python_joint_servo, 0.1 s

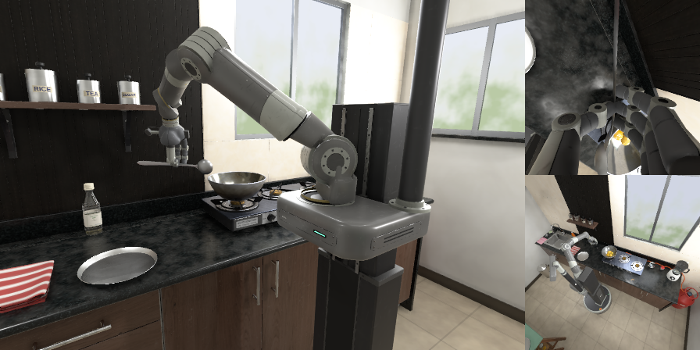R joints 29 49 -63 84 18 61 15, 249 -666 1147, -17 -36 -92, -51 -76 39, 0, tips 0 -7 171, 30 11 177, 0 12 177, -30 12 177. Torso joints 855. Base. Camera 585 495 1346, -54 -82 -21, -83 55 1
arm.servo_j([0.511, 0.853, -1.091, 1.464, 0.320, 1.061, 0.264])
arm.gripper.move(0.000)
arm.move_thumb(0.000, -0.007, 0.171)
arm.move_index(0.030, 0.011, 0.177)
arm.move_middle(0.000, 0.012, 0.177)
arm.move_ring(-0.030, 0.012, 0.177)
torso.move(0.855)
base.move(0.000, 0.000, 0.000)

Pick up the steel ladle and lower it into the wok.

arm.servo_j([0.554, 0.805, -1.144, 1.511, 0.321, 1.105, 0.321])
arm.move_thumb(0.000, 0.007, 0.165)
arm.move_index(0.030, -0.002, 0.171)
arm.move_middle(0.000, -0.003, 0.170)
arm.move_ring(-0.030, -0.001, 0.171)
